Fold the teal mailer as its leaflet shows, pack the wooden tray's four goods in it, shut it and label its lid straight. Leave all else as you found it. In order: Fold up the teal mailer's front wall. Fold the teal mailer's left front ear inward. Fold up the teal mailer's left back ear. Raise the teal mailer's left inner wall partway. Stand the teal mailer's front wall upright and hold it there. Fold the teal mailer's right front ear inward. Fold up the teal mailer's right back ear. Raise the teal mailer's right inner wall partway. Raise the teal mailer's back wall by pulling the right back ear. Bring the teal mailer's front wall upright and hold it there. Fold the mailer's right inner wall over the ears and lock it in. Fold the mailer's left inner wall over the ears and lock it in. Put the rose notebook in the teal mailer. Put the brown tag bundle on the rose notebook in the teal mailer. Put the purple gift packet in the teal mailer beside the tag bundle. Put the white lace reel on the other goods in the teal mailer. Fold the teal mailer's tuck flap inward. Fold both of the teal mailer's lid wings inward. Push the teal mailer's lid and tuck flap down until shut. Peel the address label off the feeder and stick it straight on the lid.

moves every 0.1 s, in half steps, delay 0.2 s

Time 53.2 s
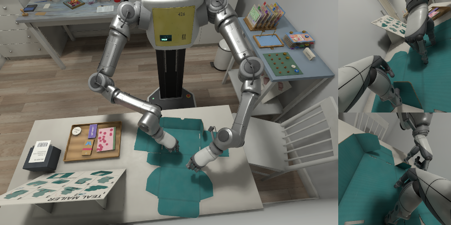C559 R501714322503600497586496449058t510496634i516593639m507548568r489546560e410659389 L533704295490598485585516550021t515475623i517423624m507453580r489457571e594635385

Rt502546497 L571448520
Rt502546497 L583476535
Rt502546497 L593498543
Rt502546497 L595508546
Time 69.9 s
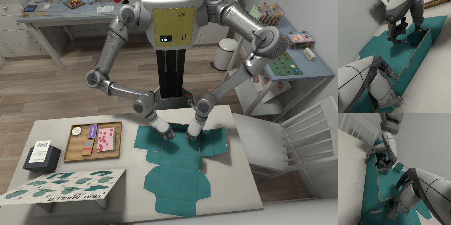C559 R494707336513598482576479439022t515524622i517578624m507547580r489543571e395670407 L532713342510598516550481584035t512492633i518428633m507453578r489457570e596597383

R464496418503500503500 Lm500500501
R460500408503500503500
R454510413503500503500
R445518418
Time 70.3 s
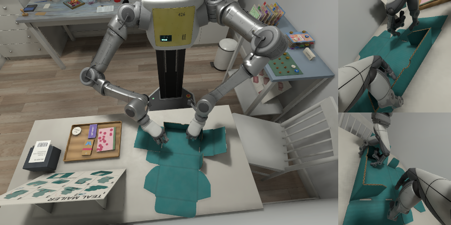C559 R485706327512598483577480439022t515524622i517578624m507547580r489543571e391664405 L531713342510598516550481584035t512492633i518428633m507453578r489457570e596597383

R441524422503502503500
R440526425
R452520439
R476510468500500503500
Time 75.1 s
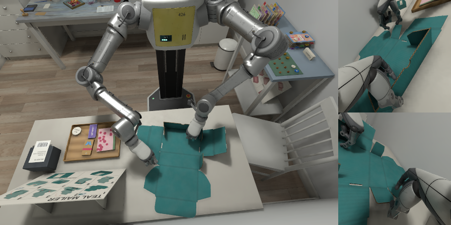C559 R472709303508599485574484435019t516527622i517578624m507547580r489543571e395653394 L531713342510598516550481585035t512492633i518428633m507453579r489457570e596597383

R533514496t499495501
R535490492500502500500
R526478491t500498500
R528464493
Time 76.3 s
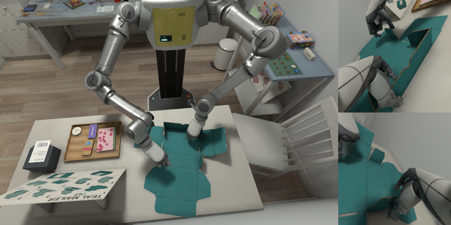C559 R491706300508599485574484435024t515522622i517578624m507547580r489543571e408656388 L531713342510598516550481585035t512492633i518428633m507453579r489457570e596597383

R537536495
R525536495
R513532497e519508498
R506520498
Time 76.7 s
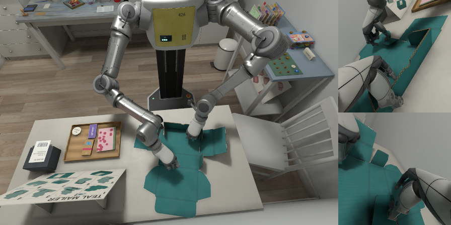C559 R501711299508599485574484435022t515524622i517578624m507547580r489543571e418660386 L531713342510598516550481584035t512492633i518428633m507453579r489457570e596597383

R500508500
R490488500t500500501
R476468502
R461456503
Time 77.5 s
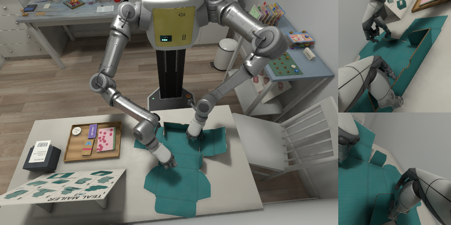C559 R495706300508598485574484435021t515525622i517578624m507547580r489543571e412657386 L531713342510598516550481585035t512492633i518428633m507453579r489457570e596597383

R441440523
R434454539
R424482552
R420500561
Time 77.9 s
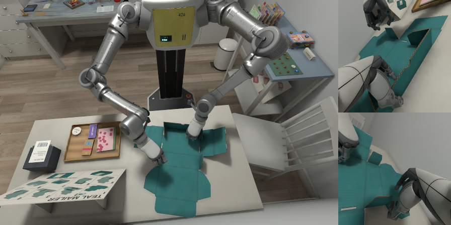C559 R483697303508598485574483435022t515524622i517578624m507547580r489543571e399651390 L531713342510598516550481585035t512492633i518428633m507453579r489457570e596597383

R419508562
R424520565
R430532569
R437544568
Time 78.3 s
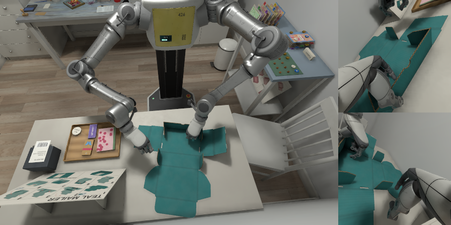C559 R466695315508598484574483435022t515524622i517578624m507547580r489543571e382648402 L531713342510598516550481585035t512492633i518428633m507453579r489457570e596597383

R443554566
R462566557
R481572547
R493550526
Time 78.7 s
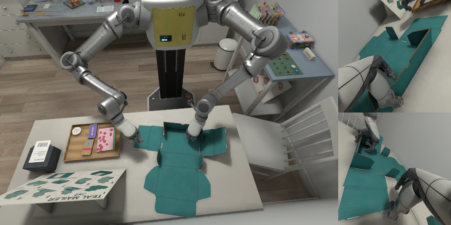C559 R452703330508598485574483435022t515524622i517578624m507547580r489543571e370648417 L531713342510598516550481585035t512492633i518428633m507453579r489457570e596597383

hold
hold
hold
hold
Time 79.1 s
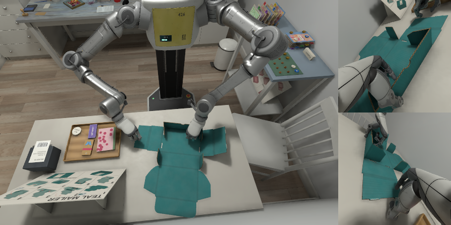C559 R450713337509598485574484435022t515524622i517578624m507547580r489543571e369653424 L531713342510598516550481585035t512492633i518428633m507453579r489457570e596597383

hold
R502502496
hold
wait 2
R509512498
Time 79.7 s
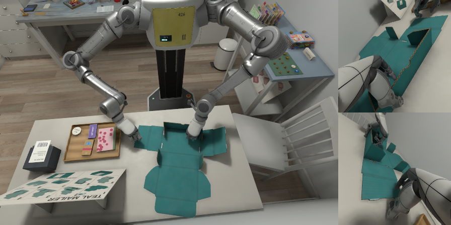C559 R450713336508599485574484435022t515524622i517578624m507547580r489543571e369653424 L531713342510598516550481585035t512492633i518429633m507453579r489457570e596597383

R516520497
R517520496
R513514497
R516508497
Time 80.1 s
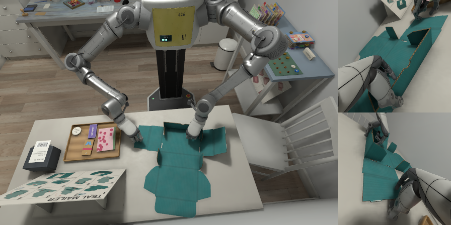C559 R452716336508599485574484435022t515524622i517578624m507547580r489543571e370655423 L531713342510598516550481585035t512492633i518429633m507453579r489457570e596597383

R517504499
R514504499
Rt500500501
R507502499
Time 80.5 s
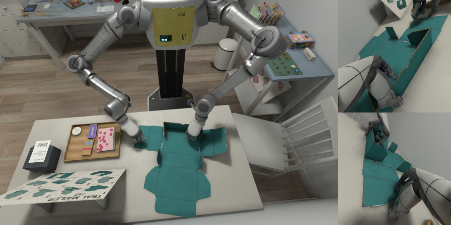C559 R454716336508599485574484435023t515523622i517578624m507547580r489543571e372657422 L531713342510598516550481585035t512492633i518429633m507453579r489457570e596597383

R506498501
R504494502t501503501
R501492502
R491494502t501504500
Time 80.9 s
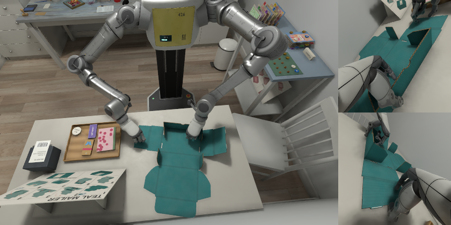C559 R455716336508599485574484435025t515521623i517578624m507547580r489543571e372657421 L531713342510598516550481585035t512492633i518429633m507453579r489457570e596597383

R483498501t501504499
R487508500
R499516498t500500499
R513512497t500499500
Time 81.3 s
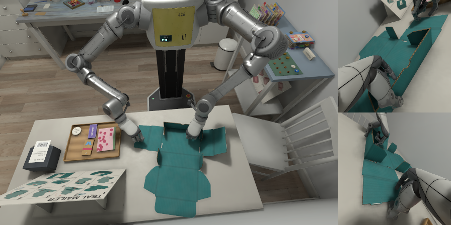C559 R452715336508599485574484435021t515525623i517578624m507547580r489543571e371656422 L531713342510598516550481585035t512492633i518428633m507453579r489457570e596597383

R519504498t500498500
R516502497
R510500500
R506496501
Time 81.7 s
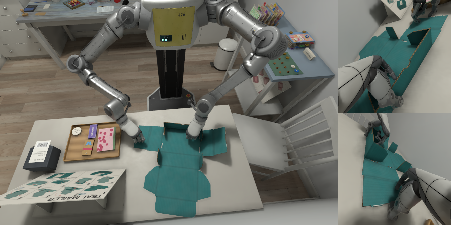C559 R454716336508599485574484435023t515523622i517578624m507547580r489543571e372657422 L531713342510598516550481585035t512492633i518429633m507453579r489457570e596597383

R506492501
R506486501
R506482501t501503500
R506478501t501504500
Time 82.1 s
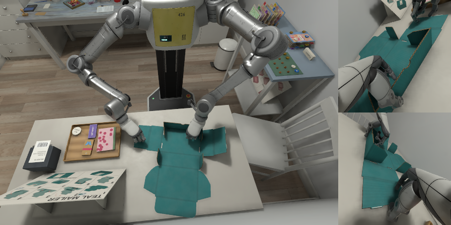C559 R455715336508599485574484435025t515521622i517578624m507547580r489543571e372657422 L531713342510598516550481585035t512492633i518429633m507453579r489457570e596597383

R507476499
R507474499t501505499
R509472498
R512472498t501505499
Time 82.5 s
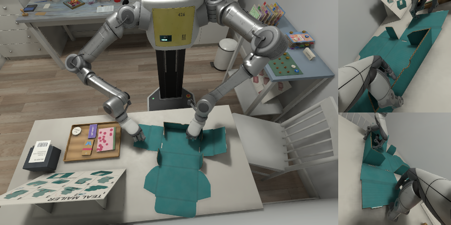C559 R455710336508599485574484435025t515521623i517578624m507547580r489543571e371655421 L531713342510598516550481585035t512492633i518429633m507453579r489457570e596597383

R512474498t501505499
R507484499
Rt501506499
R504500499
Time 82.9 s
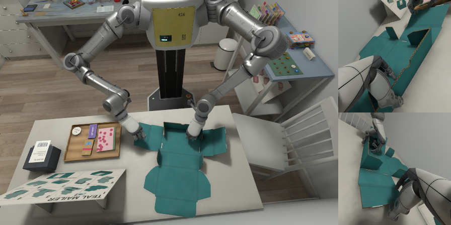C559 R457705336508599485574484435023t515523622i517578624m507547580r489543571e371653420 L531713342510598516550481585035t512492633i518429633m507453579r489457570e596597383

hold
R507496499
R523470497500496500500
R543442496500490500500
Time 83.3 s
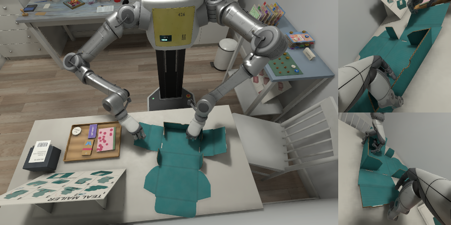C559 R457705336508599485574484435023t515523622i517578624m507547580r489543571e371652419 L531713342510598516550481585035t512492633i518429633m507453579r489457570e596597383

R560430494500484500500
R570436494500480500500t501505499
R579446495500478500500
R585456492500476500500e543474436
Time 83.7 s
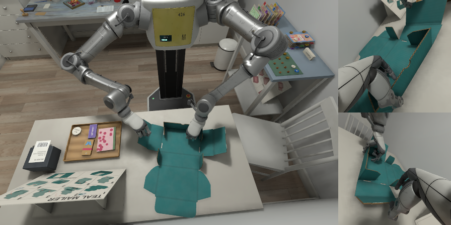C559 R466693335509598486579484441022t515524622i517578624m507547580r489543571e373648413 L531713342510598516550481585035t512492633i518429633m507453579r489457570e596597383

R587472493502476499500
R587484493502478499500
R582496492500484500500t500501500
R566504492500494500500
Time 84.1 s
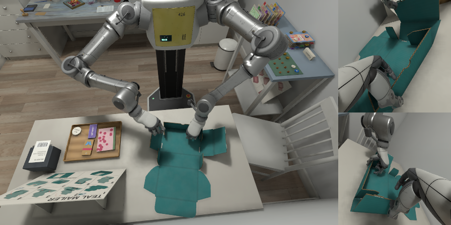C559 R483685334512599488588484456019t516527622i517578624m507547580r489543571e381643400 L531713342510598516550481585035t512492633i518429633m507453579r489457570e596597383

R515500496500512500500t500499500
R463492499499530498500
R430494503499538498500t500498501
R420502504500538500500
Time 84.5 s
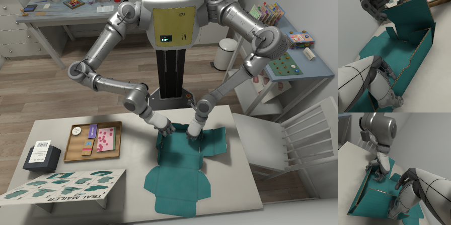C559 R492684333511599488588485454020t516526622i517578624m507547580r489543571e390645394 L531713342510598516550481584035t512492633i518429633m507453579r489457570e596597383

R419514502500536500500t500499501
R420524501500538500500t500499500
R422534502500538500500
R427536503500538500500
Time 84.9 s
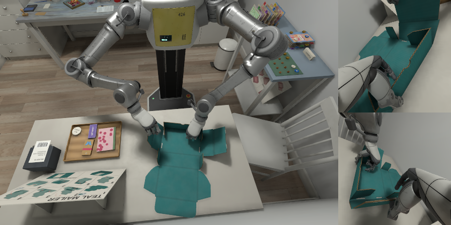C559 R475685333508599485571484432021t515525623i517578624m507547580r489543571e381649404 L531713342510598516550481585035t512492633i518428633m507453579r489457570e596597383

R437526503501538502500
R452508501500532503500t500502500i500498500
R478478495497506505500t500503499i500497499
R504456486498478510500t501508499i501492498m500500498r500500498
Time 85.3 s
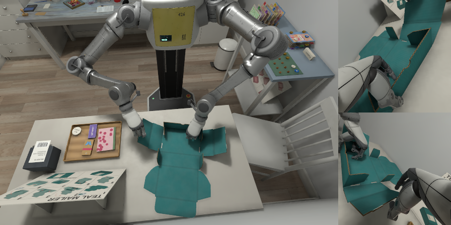C559 R460691334504599483550484415022t515524622i517578624m507547580r489543571e375655416 L531713342510598516550481585035t512492633i518428633m507453579r489457570e596597383

R526460468499466511500t500502500i500498500m500499500r500500501
R540478454498464510500t500499501i500501501m500500501r500500501
R546492446496462508500m500500501r500500501
R548500445496462511500t500498500
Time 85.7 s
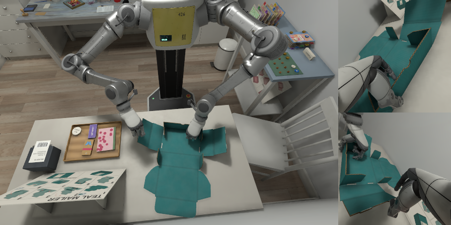C559 R461684330500598482563486423014t516529622i518573623m507547580r489543571e374648412 L531713342510598516550481585035t512492633i518429633m507453579r489457570e596597383

R549504446496464511500
R549504446496464508500
R549504446496464508500
R546504446496464508500
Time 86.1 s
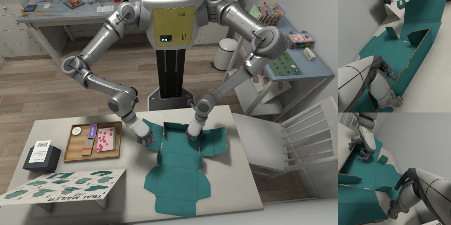C559 R471684318498598479582490444018t516526622i518575624m507547580r489543572e382642399 L531713342510598516550481585035t512492633i518429633m507453579r489457570e596597383

R545510447498464510500
R543520452496464511500
R530538465495464509500
R517552480496466508500
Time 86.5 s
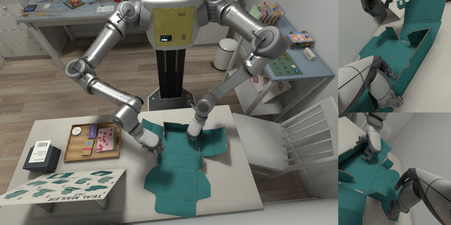C559 R481686307497597477595495469018t516526622i518575624m507547580r489543571e394637387 L531713342510598516550481585035t512492633i518429633m507453579r489457570e596597383

R505538493497478505500
R502514499
R499502498
hold
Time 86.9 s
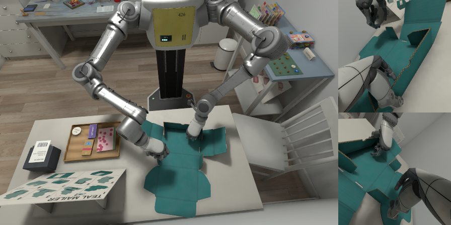C559 R484694303497596474599500488018t516526622i518575624m507547580r489543571e403637382 L531713342510598516550481585035t512492633i518429633m507453579r489457570e596597383

R500502497t500502500i500498500
R502516499t501505500i501495500
R502532499
R502540499i500497499
R502542499t501509498i501491497m500500497r500500497
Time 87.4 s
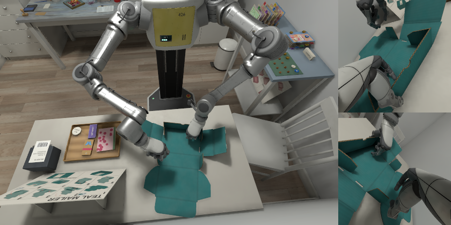C559 R484695303497596473599500488015t516528622i518573624m507547580r489543571e404638382 L531713342510598516550481585035t512492633i518428633m507453579r489457570e596597383

R502542499t500501500i500498500m500501500r500500499
R499538498i500501501m500500501r500500501
R499524498
Rr500500501
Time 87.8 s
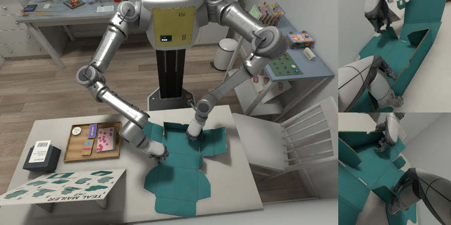C559 R485703303497596473599500488005t517535621i519566622m507547578r489543570e405643383 L531713342510598516550481585035t512492633i518428633m507453579r489457570e596597383

hold
Rt500501500i500498500
Rt501505500i500495500
hold
Rt501505500i501495500
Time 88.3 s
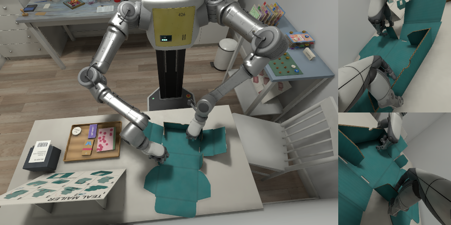C559 R485706303497596473599500488009t517532622i518569624m507547580r489543572e406644383 L531713342510598516550481585035t512492633i518428633m507453579r489457570e596597383

Rt501505500i501495500
Ri501495500
Rt501505500i500495500
Rt500499500i500495500
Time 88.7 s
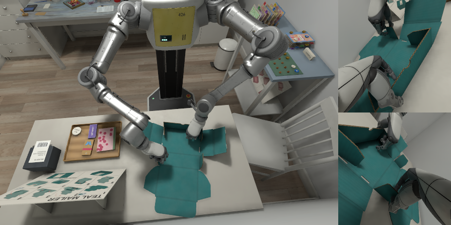C559 R485706303497596473599500488001t518538622i519563624m507547580r489543572e406644383 L531713342510598516550481585035t512492633i518428633m507453579r489457570e596597383

Ri500495500
Rt501506498i501496497m500500499r500500499
R501502502t502516495i503489493m500500497r500500497
R501496507t503523490i504483487m500500496r500500497
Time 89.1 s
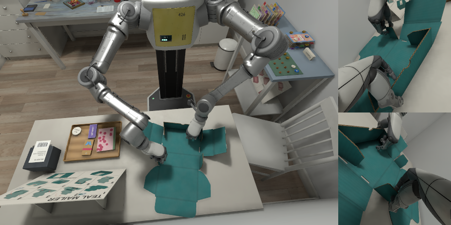C559 R484706303497596473599500488000t518539622i519557624m507547580r489543572e406644383 L531713342510598516550481585035t512492633i518428633m507453579r489457570e596597383

R503490516t502523489i502481487r500500497
R504484527t503522489m500500497r500500497
R506480539t502522489m500500497r500500497e475488508
R507484546503502500500t503522489m500500497r500500497
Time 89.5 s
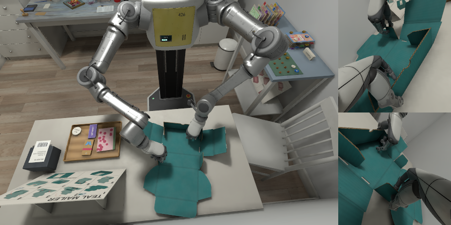C559 R485705304497596473599500488000t518542622i521556623m507547576r489543568e405644383 L531713342510598516550481585035t512492633i518429633m507453579r489457570e596597383

R512490552503504500500t503522490m500500497r500501497
R515498553502510499500t503521490m500500497r500501497
R516506554502516499500t503521489m500500497r500501497
R517514548503520500500t503522489m500500497
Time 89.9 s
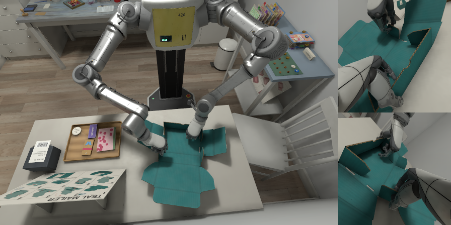C559 R486702313496596473599500486000t518543622i520556623m507547573r489544564e399642386 L531713342510598516550481585035t512492633i518429633m507453579r489457570e596597383

R519520542502524499500t503521490m500501498r500501498
R519528536500524500500t503521490m500501498
R517534530500522500500t503521490i504480487m500501499r500502499
R513534523502516499500t503521490
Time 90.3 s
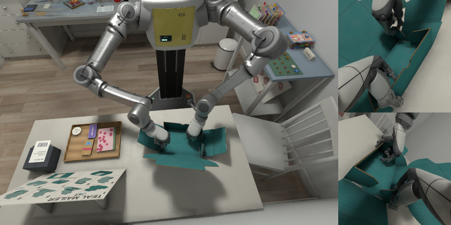C559 R489703322493596474596500471000t518543622i520556623m507547569r489545561e397649391 L531713342510598516550481585035t512492633i518429633m507453579r489457570e596597383

R509530514502510499500t502522490
R505522506t502522490
R501516502t502522490
Rt502522489
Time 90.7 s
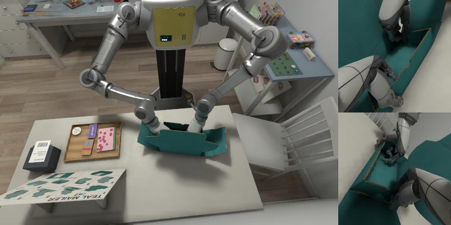C559 R491708327490596475592499460000t518543622i520556623m507548568r489547560e399657394 L531713342510598516550481585035t512491633i518428633m507453579r489457570e596597383

Rt502522489
Rt502522489
Rt502522489
Rt502522490 L504526505
Rt502522490 L501514504503500497500
Rt502522490 L499500506
Rt502522490 L499492511
Rt502522490 L500486516502498499500t500498500i499481501m500500499
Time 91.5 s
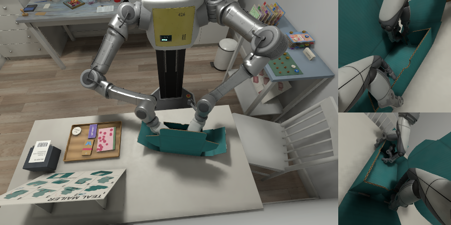C559 R491708327490596475591499459000t518542622i520556623m507548568r489547560e399658394 L532713342510598516550481585035t512491633i518427634m507453579r489457570e596597383

Rt502522490 L503480513499486498500t500494500i500495500m500500497r500499498
Rt502522490 L505474506494474499500t500491500i500506500m500500496r500500497
Rt502522490i504481487 L508470504492468499500t501483499i501516500r500500497e509494505
Rt502522490 L508472504490466500500t501479497i502521499m500500497r500500497e512494505
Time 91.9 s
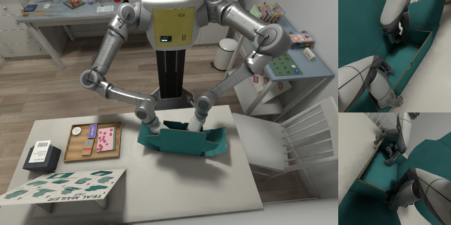C559 R491708327490596475591499459000t518542622i520556623m507548568r489547560e398658394 L532710344510598516546481587044t512489633i516405636m507453578r489457569e598595384

Rt502522490 L507472502490466500500t498511500i500494498m500500505r500500504
Rt502522490 L505474503490466500500t497519500
Rt502522490 L505474503492466499500t496524500
Rt502522490 L508474501493468501500t499507500
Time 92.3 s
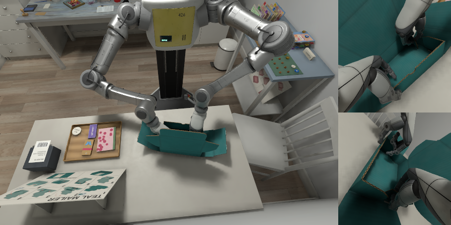C559 R491708327490596475591499459000t518542621i520556623m507548568r489547560e398658394 L533703344506599511523488596022t514476633i517421636m507453575r489456567e601594386

Rt502522490 L509474498491468502500t500498500i500499500e494492499
Rt502522490 L510476500490466500500
Rt502522490 L509476498490466500500
Rt502522490 L511474494492466499500t500499500
